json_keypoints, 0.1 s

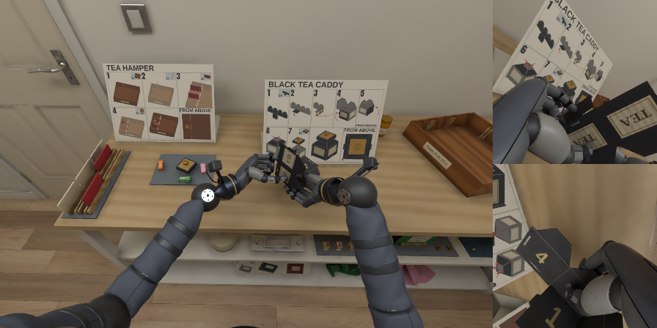R 563 -71 129, 66 73 -17, 3 -25 -97, 0, tips 16 43 123, 20 54 126, 3 50 124, -12 46 120, -28 49 110. L 549 -33 168, 6 -100 -4, -100 -6 0, 31, tips 15 -15 124, 15 -78 125, 6 -44 74, -10 -40 66, -22 -39 60. Camera 129 11 641, 67 9 -74, 13 -99 0
{"right": {"points": [484.0, -158.3, 149.3, 562.9, -68.0, 138.5, 563.5, -73.1, 119.1], "thumb": [15.7, 42.7, 123.2], "index": [19.9, 54.4, 125.7], "middle": [3.4, 50.0, 124.3], "ring": [-12.5, 45.7, 120.5], "little": [-28.1, 49.5, 109.6]}, "left": {"points": [542.4, 86.2, 172.7, 524.0, -35.0, 168.0, 574.9, -32.0, 167.7], "thumb": [15.1, -14.9, 124.4], "index": [15.0, -78.0, 125.4], "middle": [6.4, -43.9, 73.8], "ring": [-9.9, -40.3, 66.3], "little": [-21.6, -39.3, 60.0]}}

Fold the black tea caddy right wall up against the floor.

{"right": {"points": [484.0, -158.2, 149.4, 563.0, -67.9, 138.6, 563.6, -73.0, 119.3], "thumb": [14.3, 71.6, 107.3], "index": [19.5, 30.4, 113.7], "middle": [4.7, 43.9, 121.6], "ring": [-11.0, 42.1, 118.8], "little": [-27.9, 50.2, 109.6]}, "left": {"points": [552.2, 80.2, 170.5, 530.7, -40.5, 166.1, 581.4, -38.8, 165.4], "thumb": [14.9, -15.8, 124.4], "index": [15.1, -78.1, 124.6], "middle": [5.6, -43.9, 74.0], "ring": [-9.8, -40.4, 66.8], "little": [-21.5, -39.3, 60.2]}}
